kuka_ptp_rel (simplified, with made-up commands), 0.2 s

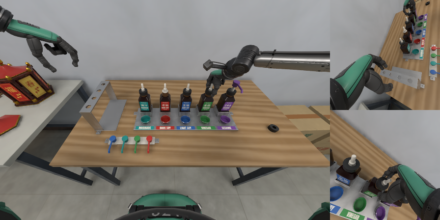R joints 121 55 -123 104 69 -53 60, 571 -231 180, 0 0 -100, 100 -2 0, 46, tips 15 17 124, 24 78 125, 6 77 126, -10 41 66, -22 39 59. L joints 124 72 -101 83 118 -76 -35, 520 368 334, -1 0 -100, -68 73 0, 52, tips 15 -13 124, 24 -80 125, 6 -80 125, -10 -40 66, -22 -39 60. Torso joints 265. Base. Head 0 41. Camera 128 0 518, 68 0 -73, 0 -100 0

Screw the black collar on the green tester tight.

R: PTP_REL {A1 -2.60, A2 2.46, A3 2.66, A4 -3.92, A5 14.29, A6 6.76, A7 -29.73}
R: GRIP(45.2)
L: PTP_REL {A1 -0.01, A2 -0.05, A3 -0.01, A4 -0.03, A5 0.00, A6 0.01, A7 0.01}
L: GRIP(52.3)
